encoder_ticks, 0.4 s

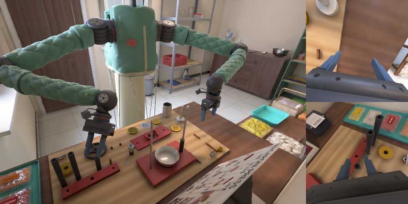R joints 64 59 -83 119 28 -88 100, 744 -357 111, 55 -39 -74, -58 -81 0, 39. L joints 70 59 -89 119 72 -83 -104, 637 277 72, -1 4 -100, -25 97 4, 90. Torso joints 730. Base. Camera 1212 -307 571, -81 33 -49, 36 93 3
2774,2722,1100,3405,2371,1043,3181,39,2843,2715,1039,3401,2867,1100,866,90,730,0,0,2048

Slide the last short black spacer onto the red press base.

2774,2719,1100,3405,2370,1041,3182,39,2843,2715,1039,3401,2867,1100,866,90,730,0,0,2048
